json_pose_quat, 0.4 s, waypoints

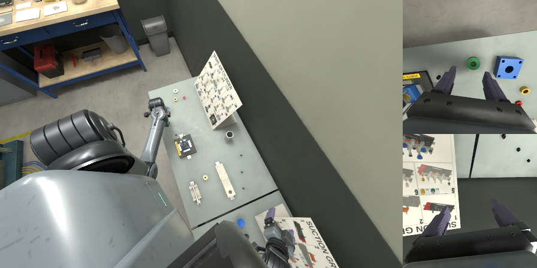R 363 -300 235, 71 0 -71, 0 100 0, 94. L 227 492 61, 0 0 -100, 54 84 0, 62. Base. Head 53 71. Camera 191 42 905, 19 26 -95, 80 -60 0
{"right": {"position": [0.363, -0.300, 0.235], "rotation": [0.383, 0.000, 0.924, 0.002], "gripper": 0.094}, "left": {"position": [0.227, 0.492, 0.061], "rotation": [0.002, 0.284, 0.959, -0.001], "gripper": 0.062}, "base": [0.000, 0.000, 0.000], "head": [0.931, 1.244]}

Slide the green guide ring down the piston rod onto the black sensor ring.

{"left": {"position": [0.223, 0.504, 0.041], "rotation": [0.002, 0.259, 0.966, -0.002]}}
